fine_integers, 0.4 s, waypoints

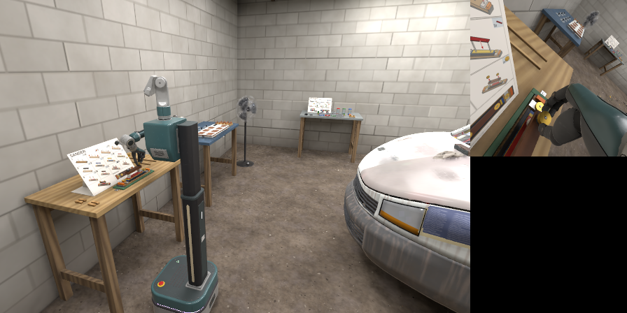R 449 -213 112, 0 0 -100, 7 -100 0, 19, tips 16 30 124, 24 64 126, 7 63 125, -10 43 56, -22 42 50. Base. Camera -759 1225 768, 29 -90 -33, -95 -30 0
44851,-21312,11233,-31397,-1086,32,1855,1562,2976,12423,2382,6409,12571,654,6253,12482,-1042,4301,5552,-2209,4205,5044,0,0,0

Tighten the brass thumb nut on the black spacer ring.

44847,-21200,11234,-31398,-1199,77,1862,1531,2904,12432,2365,6497,12575,669,6331,12502,-1065,4330,5544,-2166,4204,5032,5,2,1
